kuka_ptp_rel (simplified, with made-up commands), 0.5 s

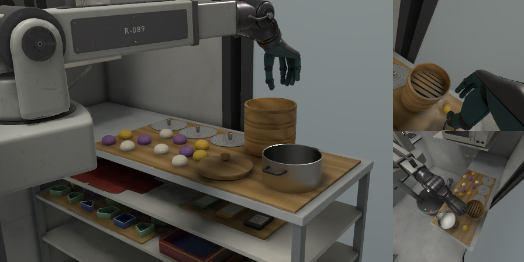R joints -1 91 100 5 -51 -8, 748 41 252, 5 0 -100, 99 12 5, 41, tips 15 17 122, 21 76 123, 4 71 123, -12 71 120, -28 75 108. Torso joints 697. Base. Camera -195 -826 523, 57 76 -31, 79 -61 -2

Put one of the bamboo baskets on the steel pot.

PTP_REL {A1 -8.25, A2 -3.16, A3 7.2, A4 -4.83, A5 3.99, A6 7.75}
GRIP(23.8)
SET_thumb({thumb_x 0.1, thumb_y 6.6, thumb_z -0.9})
SET_index({index_x 0.0, index_y -6.8, index_z -0.5})
SET_middle({middle_x 0.0, middle_y -2.7, middle_z -0.5})
SET_little({little_x 0.0, little_y -1.1, little_z -0.1})
